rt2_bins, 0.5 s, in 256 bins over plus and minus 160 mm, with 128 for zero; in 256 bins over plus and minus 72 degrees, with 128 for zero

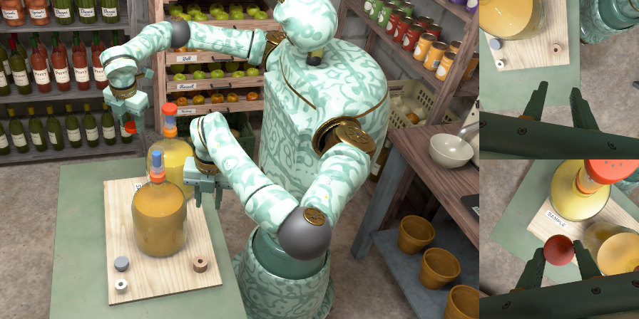R 523 -119 315, -8 -10 -99, -76 65 0, 43. L 376 203 308, -1 0 -100, -94 34 1, 34. Base. Camera 557 887 1068, -26 -71 -66, -96 27 8

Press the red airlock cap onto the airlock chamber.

0 100 196 184 128 128 153 182 128 128 128 128 128 128 175 128 128 128
